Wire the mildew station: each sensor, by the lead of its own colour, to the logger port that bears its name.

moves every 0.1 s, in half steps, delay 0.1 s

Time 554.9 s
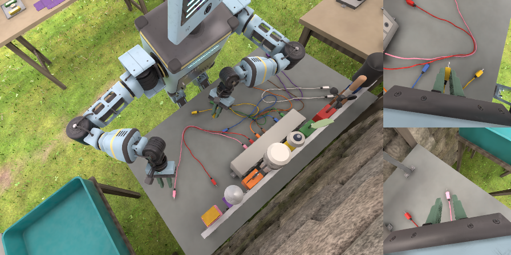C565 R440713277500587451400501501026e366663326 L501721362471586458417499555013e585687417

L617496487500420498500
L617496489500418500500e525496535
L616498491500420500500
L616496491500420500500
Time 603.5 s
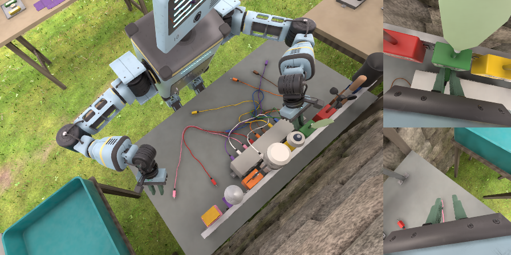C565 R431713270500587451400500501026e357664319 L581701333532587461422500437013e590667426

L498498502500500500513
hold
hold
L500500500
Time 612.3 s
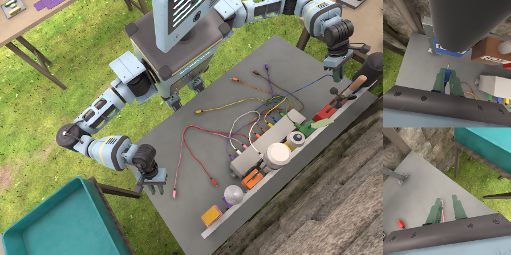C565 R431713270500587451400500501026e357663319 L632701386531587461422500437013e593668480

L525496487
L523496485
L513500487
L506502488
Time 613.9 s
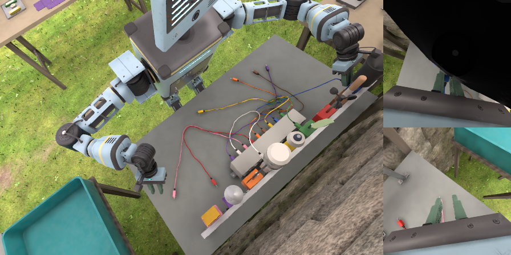C565 R431712271500587450400501501026e357663319 L639701380531586460422500437013e595670471

hold
L513506485
L506502494e502492492
L498500502e500490506
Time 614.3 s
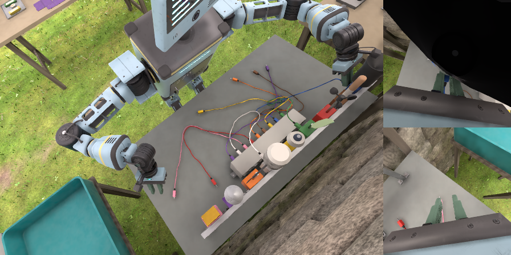C565 R431712271500587450400500501026e357663319 L639701380532586460422500438013e595669472

L498498502
hold
L498498500
hold
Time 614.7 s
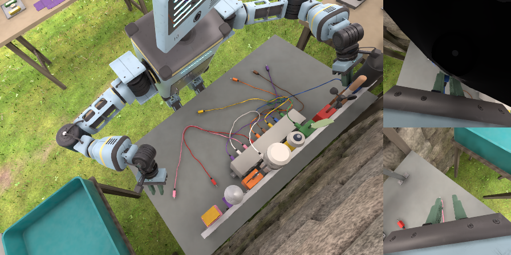C565 R431713270500587451400500501026e357663319 L639701380532586460422500438013e595669472

L498500502504500502510
L498498502504500502505
L498498500
L498502502
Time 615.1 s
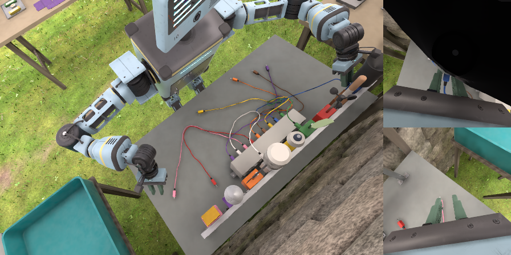C565 R431713270500587451400500501026e357663319 L639700380531586461422500438018e595668472

L496502506
L496502506500500500500
hold
hold
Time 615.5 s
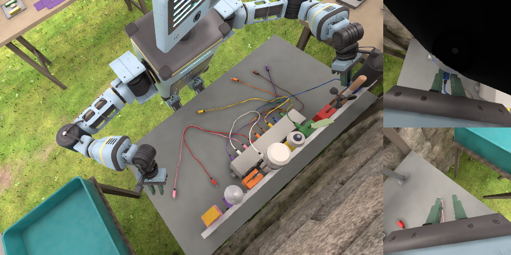C565 R431713270500587451400500501026e357663319 L638701381531587461422500438018e595669473

L502500500500500500482
hold
hold
hold
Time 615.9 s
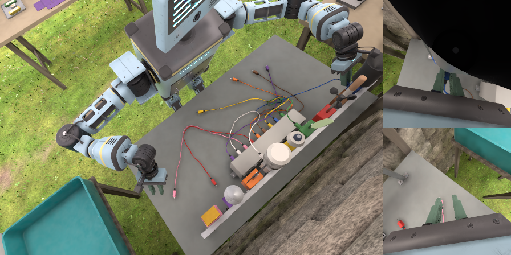C565 R431713270500587451400500501026e357663319 L638701381531587461422500438013e595669473

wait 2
L502500496
L506500492
L511502486
L515506483
hold
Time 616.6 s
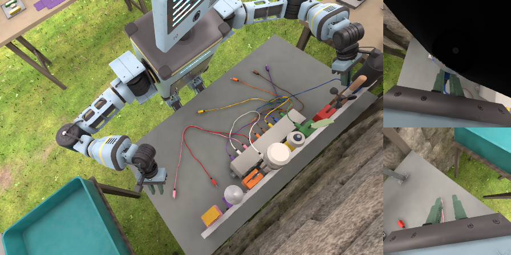C565 R431713270500587450400500501026e357663319 L638700380530587462422500438013e595669471

L515508485
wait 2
L506504492
L500500500
L498500502
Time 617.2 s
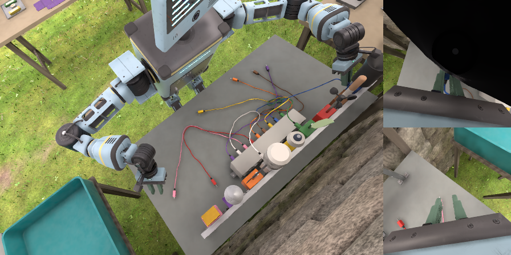C565 R431713270500587451400500501026e357663319 L638701380531587462422500438013e595669472

hold
hold
hold
L498500500500500500513
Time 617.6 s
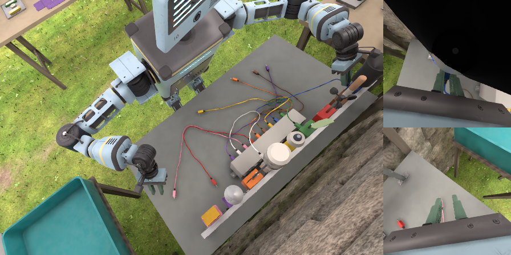C565 R431713270500587451400500501026e357663319 L638701380531587461422500438013e595669473

hold
hold
hold
L500496502
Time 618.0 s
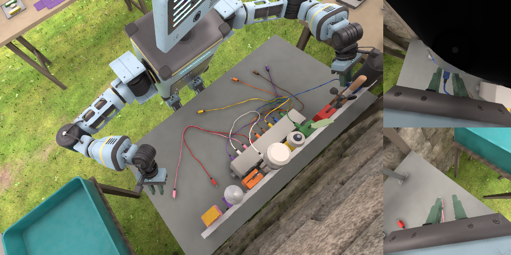C565 R431713270500587451400500501026e357663319 L638701381531587461422500437026e595669473

L490474512
L471452521500504500500
L439446518500518500500
L412454504500532502500
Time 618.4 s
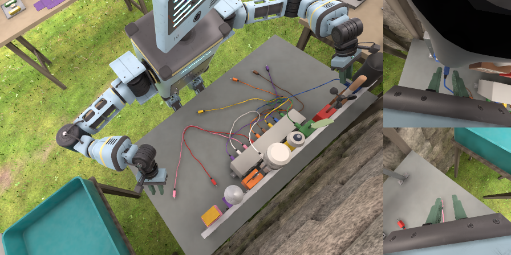C565 R431713270500587451400500501026e357663319 L634694384531587460420500440026e594666477

L391472483500546502500
L379492467500556500500e498494508
L373504463500560500500
L373506463500560502500
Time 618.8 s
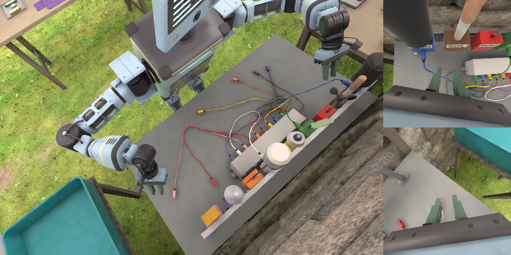C565 R431713270500587451400500501026e357663319 L613689381518587453406501466026e594665480

L371512467500558502500
L371512473500556502500
L371516479500556502500
L373520485500554502500e505508464
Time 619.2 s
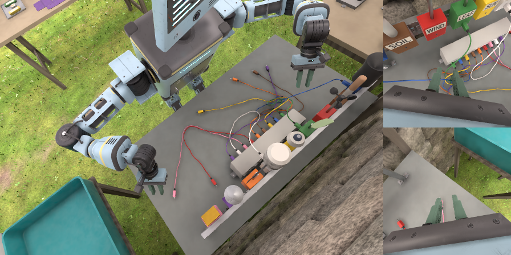C565 R431713270500587451400500501026e357663319 L582691374494587450401500513026e595668473

L372526491500552500500e506508462
L374530497500550500500e506514460
L374532501500550502500e504520454
L376536505500548502500e502522450
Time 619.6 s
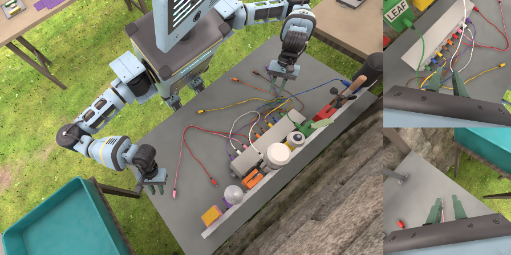C565 R431713270500587451400500501026e357664319 L555697373476587457413501550026e596671465

L380538507500546500500
L379542511500544500500
L381542515500542502500
L381542517500542502500
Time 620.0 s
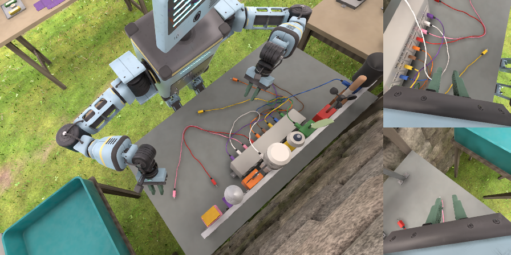C565 R431713270500587451400500501026e357663319 L532705375464587466432501574026e595675454

L383544517500542500500
L383544517500542500500
L383544517500540500500e464534404
L385548517500538500500
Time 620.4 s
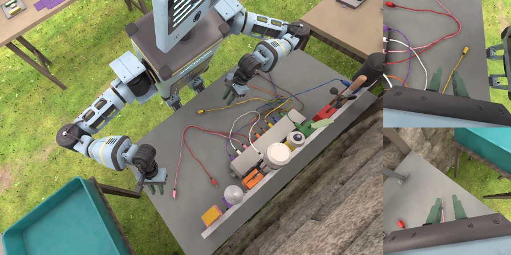C565 R431713270500587451400500501026e357663319 L503715379454587481462500593026e588685431

L397558514500534500500
L411568510500526500500
L438562505500514500500
L464548501500506500500
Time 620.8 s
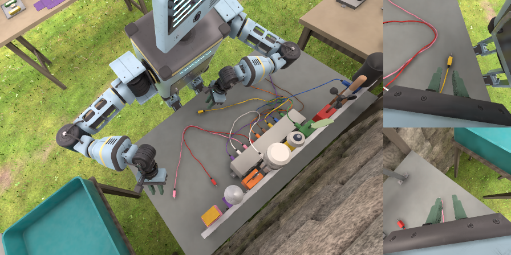C565 R431713270500587451400500501026e357664319 L482728382451587492484500599026e578695417

L486526499
L496508498
hold
hold
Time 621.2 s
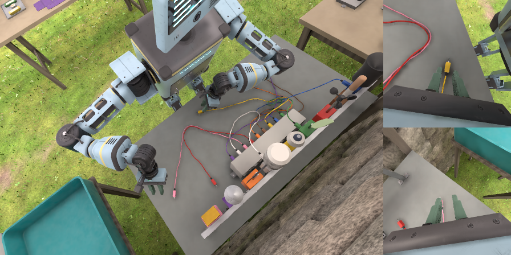C565 R431713270500587451400500501026e357664319 L479733382451587492485500599026e576698416

hold
L492522502
L482544501
L478546499
L482536497
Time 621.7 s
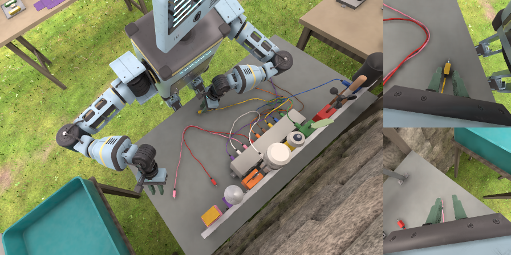C565 R431713270500587451400500501026e357664319 L477738382451587492485500599026e574701416

L490520500
hold
L500500500
L500498498500500502474
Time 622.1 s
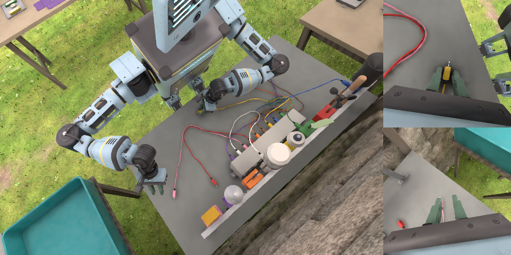C565 R431713270500587451400500501026e357664319 L474743382451587492485500599026e572704416

hold
L500500500500500500500
hold
hold
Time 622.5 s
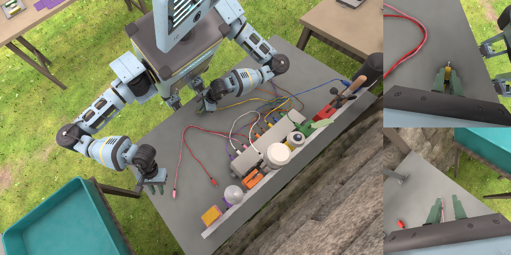C565 R431713270500587451400500501026e357664319 L474742382450586492485500599013e572704416

hold
L500468500
L502434498500498500500
L512410489500490500500
L527404477500476500500e521442485
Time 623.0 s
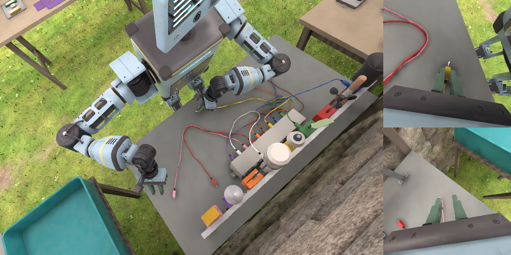C565 R431713270500587451400500501026e357664319 L475735381450586492484500599013e573701414

L554420456500452500500
L579444439500432500500
L593460432500422500500
L595464430500420500500
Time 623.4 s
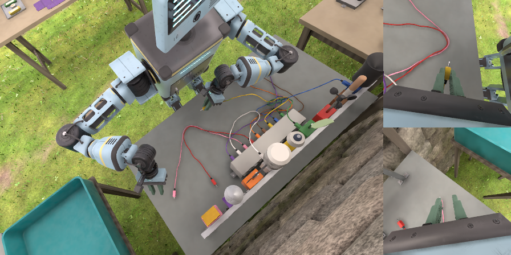C565 R431713270500587451400500501026e357663319 L488718371458587473447500585013e580689417

L595468430500420500500
L597468432500420500500
L599468434500420498500
L599468436500420498500e502468490
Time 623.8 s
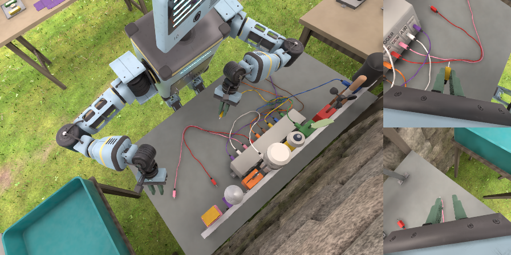C565 R431713270500587451400500501026e357663319 L509710356480587454408499540013e583685419

L599468436498420498500e499468482
L599468438498418498500e493472476
L599468440500420500500e485476467
L597466440500422500500e483470465
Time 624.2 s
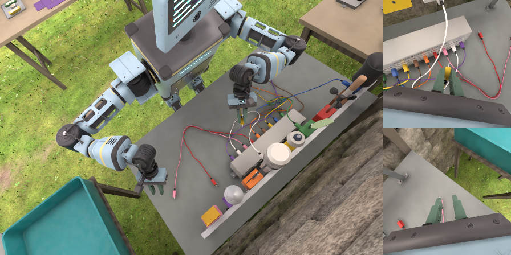C565 R431713270500587451400500501026e357663319 L530703342510587451402500481013e582678414

L595478438500432500500e481476465
L589490434500446498500e481480467
L568502441500468498500
L546504452
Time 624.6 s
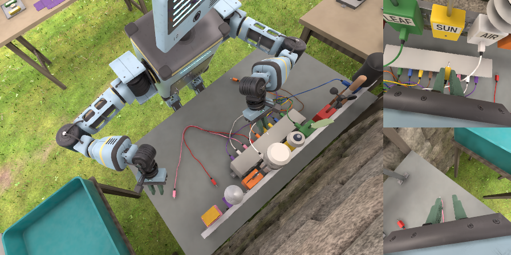C565 R431713270500587451400500501026e357664319 L550700328530587461421500439013e578674408

L521504473
hold
hold
L500502500
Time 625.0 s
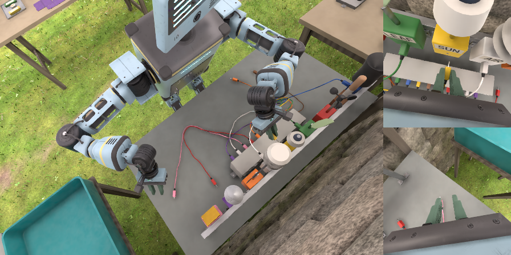C565 R431713270500587451400500501026e357664319 L554700323531587461422500437013e577674407

hold
hold
hold
L514502499
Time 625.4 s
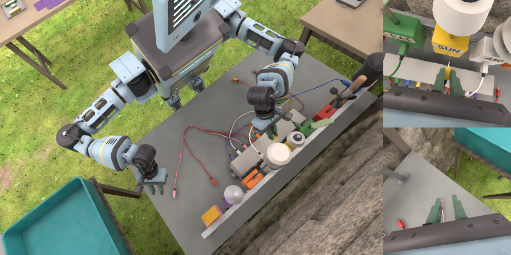C565 R431713270500587451400500501026e357664319 L554700323531587461422500438013e577674407

L528502495
L524502491
L512500489
L506500488
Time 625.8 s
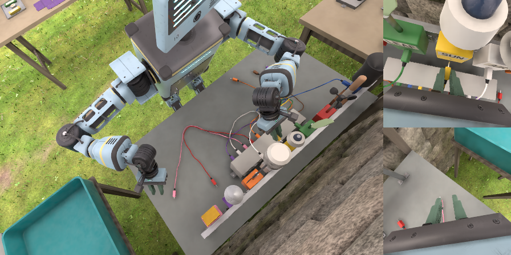C565 R431713270500587451400500501026e357664319 L558701322531587461422500438013e578674408

L506500488
L508502488
L512502489
L508504490
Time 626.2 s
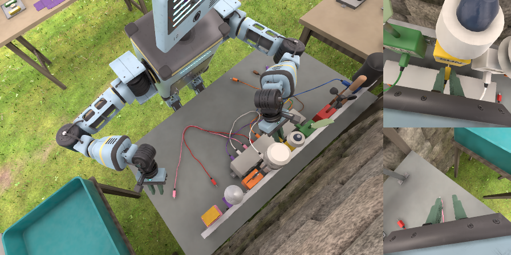C565 R431713270500587451400500501026e357663319 L560700320531587461422500438013e577674407

L506504494
hold
hold
L513506487
L521508477
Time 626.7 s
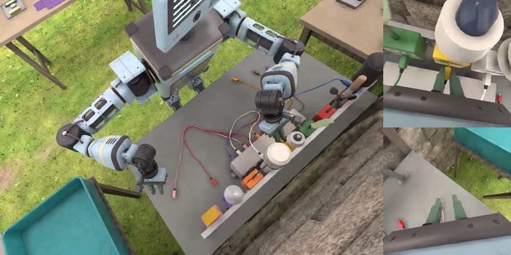C565 R431713270500587451400500501026e357664319 L560700319531587461422500438013e577674406

L521508477
hold
hold
hold
L508504494
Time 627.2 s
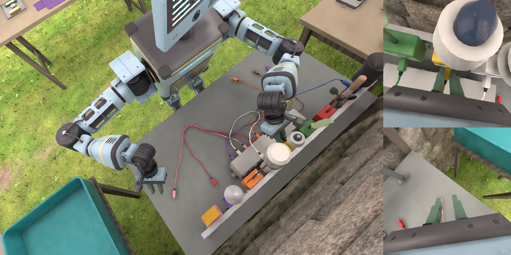C565 R431712271500587450400500501026e357664319 L561700318531587462422500438013e576673405

L502500500
L500500502
hold
hold
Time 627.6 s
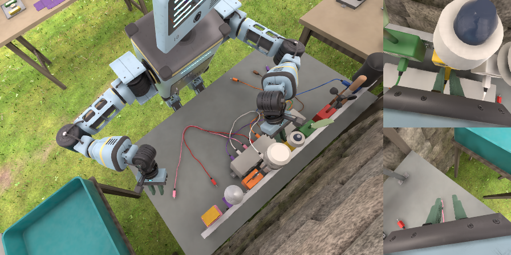C565 R431713270500587451400500501026e357664319 L561700318531587461422500438013e577674406

hold
L500500502500500500513
hold
hold
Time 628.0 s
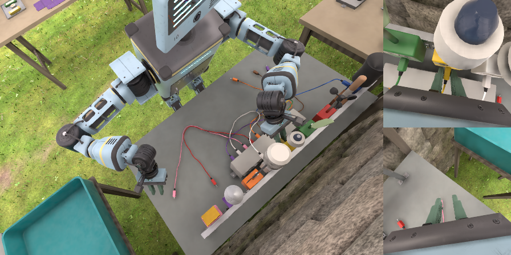C565 R431713270500587451400500501026e357664319 L561700318531587461422500438025e577674406

hold
L496498502
L483488519e506490506
L466476537e510486510
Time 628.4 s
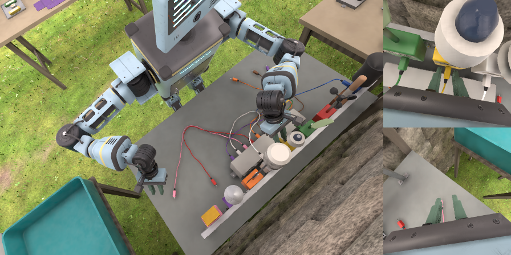C565 R431713270500587451400500501026e357664319 L560700319531587461422500438026e577674406

L450466552
L434464553e504476500
L414468537500504500500e494448488
L401476520500506500500e479438471
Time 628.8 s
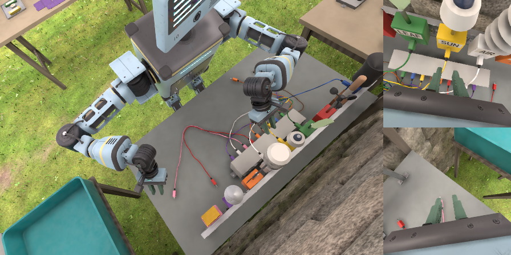C565 R431713270500587451400500501026e357663319 L546693330531586460421500439026e578667407

L408484502500506500500e471444465
L428496495502504502500e469458467
L460498494
L488498498500502500500
